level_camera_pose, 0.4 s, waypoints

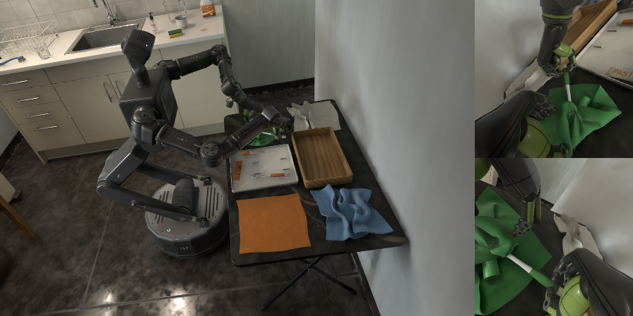R 62 1002 1244, 0 100 0, 50 0 86, 3, tips 19 31 109, 19 54 110, 6 45 62, -10 43 56, -22 42 51. L -53 979 1343, 0 100 1, -98 0 20, 56, tips 15 -12 124, 21 -83 125, 4 -83 125, -12 -83 121, -27 -85 109. Base. Camera 1029, -10 66 74, 99 15 0
R516750561500600500550500586003t500500500i500500500m500500500r500500500l500500500 L487745586500600501402500520056t500500500i500500500m500500500r500500500l500500500 B500500500

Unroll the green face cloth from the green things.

R515751561500600500551500586000t500507495i501490495m500499501 L487746586500600501402500522056
